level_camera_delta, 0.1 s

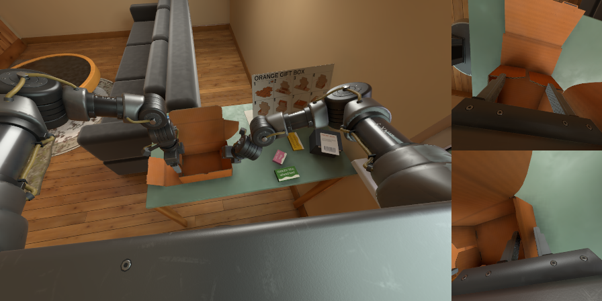R 7 656 384, -35 87 36, 94 31 16, 29. L -209 622 337, 0 100 1, -17 -1 98, 84. Base. Head -6 58. Camera 707, 0 85 53, 100 0 0

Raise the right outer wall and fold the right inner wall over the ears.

R502514503503500480490 L498509501499500500501
